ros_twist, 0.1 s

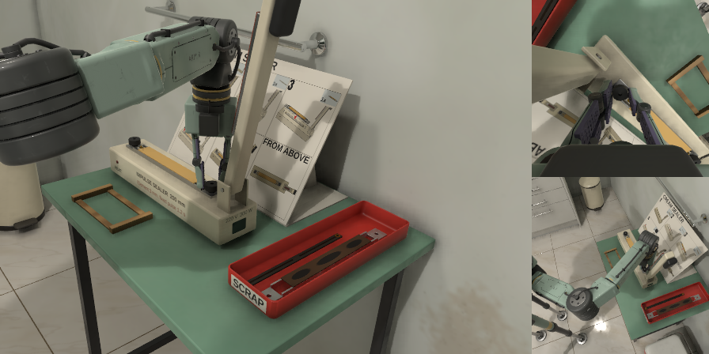R 677 -322 96, 0 0 -100, -38 92 0, 27. Base. Camera 11 -690 477, 83 33 -44, 39 -92 5

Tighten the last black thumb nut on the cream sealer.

twist: {linear: {x: 0.000, y: 0.000, z: 0.000}, angular: {x: 0.00, y: 0.00, z: 0.00}}
gripper: {position: 0.035}
cmd_vel: {linear: {x: 0.000, y: 0.000}, angular: {z: 0.00}}
